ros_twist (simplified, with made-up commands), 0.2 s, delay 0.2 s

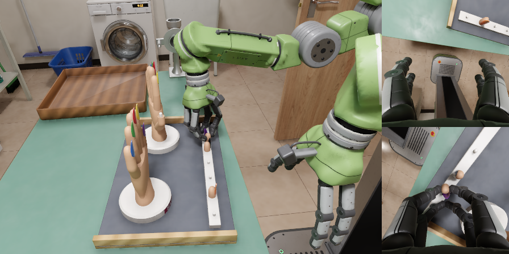R 470 -150 901, -8 12 -99, 83 55 0, 12, tips 18 -13 146, 18 14 146, -18 5 146, -18 -6 146. L 339 167 987, 14 -10 -99, 14 -98 12, 126, tips 18 74 147, 18 -74 147, -18 -74 147, -18 74 147. Base. Camera 543 454 1366, -5 -81 -59, -100 8 -3

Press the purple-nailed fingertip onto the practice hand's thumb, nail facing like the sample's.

right_twist: {linear: {x: -0.002, y: 0.003, z: 0.067}, angular: {x: 0.00, y: 0.01, z: 0.09}}
right_gripper: {position: 0.000}
right_thumb: {thumb_x: 0.000, thumb_y: 0.033, thumb_z: -0.027}
right_index: {index_x: 0.000, index_y: -0.047, index_z: -0.043}
right_middle: {middle_x: 0.000, middle_y: -0.048, middle_z: -0.046}
right_ring: {ring_x: 0.000, ring_y: 0.045, ring_z: -0.047}
left_twist: {linear: {x: 0.000, y: 0.000, z: 0.000}, angular: {x: 0.00, y: 0.00, z: 0.00}}
left_gripper: {position: 0.126}
left_thumb: {thumb_x: 0.000, thumb_y: 0.000, thumb_z: 0.000}
left_index: {index_x: 0.000, index_y: 0.000, index_z: 0.000}
left_middle: {middle_x: 0.000, middle_y: 0.000, middle_z: 0.000}
left_ring: {ring_x: 0.000, ring_y: 0.000, ring_z: 0.000}
cmd_vel: {linear: {x: 0.000, y: 0.000}, angular: {z: 0.00}}
